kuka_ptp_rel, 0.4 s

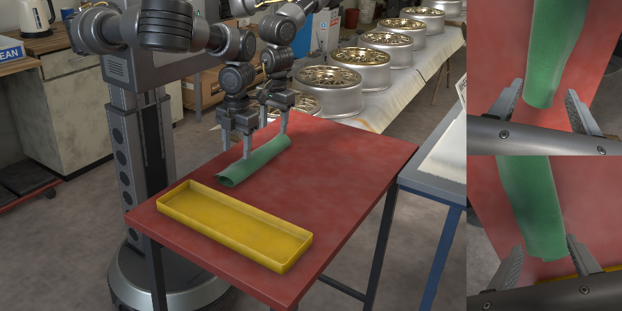R joints 104 11 -111 116 -68 5 101, 432 -89 81, -1 -1 -100, 100 3 -1, 60. L joints 105 12 -113 120 -66 4 107, 421 94 81, 0 0 -100, -100 -3 0, 60. Torso joints 737. Base. Camera 1097 -855 642, -58 65 -50, 75 66 -1

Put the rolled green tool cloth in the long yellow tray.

R: PTP_REL {A1 -0.04, A2 0.02, A3 -0.03, A4 -0.59, A5 -0.03, A6 0.26, A7 -0.58}
L: PTP_REL {A1 -0.10, A2 0.10, A3 -0.06, A4 -0.68, A5 0.00, A6 0.24, A7 -0.73}
